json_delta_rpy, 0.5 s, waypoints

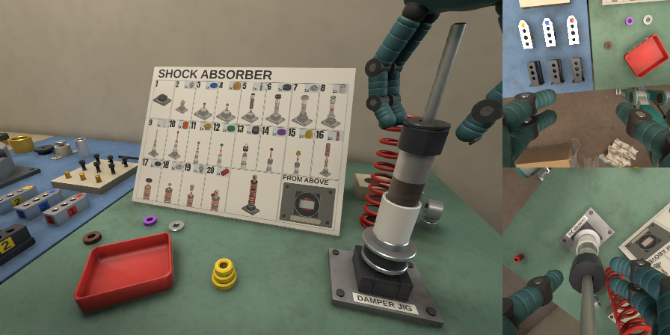R 459 -41 229, 1 -1 -100, 57 82 0, 46, tips 0 -32 145, 12 31 146, -12 31 147. L 316 464 308, 0 0 -100, 0 -100 0, 60, tips 0 39 145, 12 -38 146, -12 -38 146. Base. Head 22 25. Camera 193 34 277, 84 34 -42, 37 -93 0

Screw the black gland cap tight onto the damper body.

{"right": {"position": {"x": -0.2, "y": -0.3, "z": -0.2}, "grip": 0.27, "thumb": {"thumb_x": 0.0, "thumb_y": 7.0, "thumb_z": 0.0}, "index": {"index_x": 0.0, "index_y": -6.5, "index_z": 0.0}, "middle": {"middle_x": 0.0, "middle_y": -7.8, "middle_z": -0.4}}, "left": {"position": {"x": 0.0, "y": 0.0, "z": 0.1}, "rotation": {"roll": -0.1, "pitch": 0.0, "yaw": 0.0}, "grip": 0.48, "thumb": {"thumb_x": 0.0, "thumb_y": 0.3, "thumb_z": 0.0}, "index": {"index_x": 0.0, "index_y": -0.3, "index_z": 0.0}, "middle": {"middle_x": 0.0, "middle_y": -0.3, "middle_z": 0.0}}, "base": {"forward": 0.0, "left": 0.2, "turn_left": 0.0}, "head": {"pan": -0.4, "tilt": 0.0}}
